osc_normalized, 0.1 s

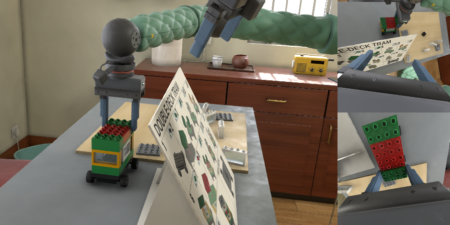R 951 111 117, 0 0 -100, 94 -35 0, 63. L 789 306 349, 26 -43 -87, -67 -73 16, 110. Base. Camera 997 1032 440, -17 -94 -30, -99 16 5

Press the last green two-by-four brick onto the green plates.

[-0.003, -0.001, -0.027, 0.000, 0.000, 0.000, 0.08, -0.003, 0.000, 0.002, 0.000, 0.000, 0.000, -1.00, 0.000, 0.000, 0.000]
